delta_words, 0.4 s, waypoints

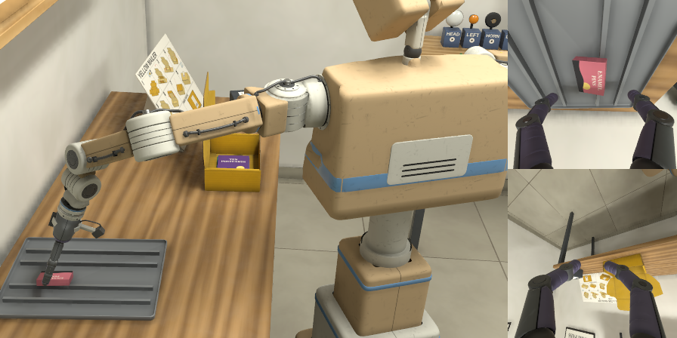R 457 843 1783, -52 77 37, -58 0 -82, 36, tips 0 -26 146, 0 26 147. L -445 979 1268, -37 93 -3, 6 0 -100, 109, tips 0 64 146, 0 -62 147. Base. Camera 1048, 2 49 87, 100 -3 0

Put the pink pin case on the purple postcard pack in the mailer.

R right 0 tipaway 0 open 1t500500500i500500500 L right 2 away 2 open 1t500500500i500500500 B500500499
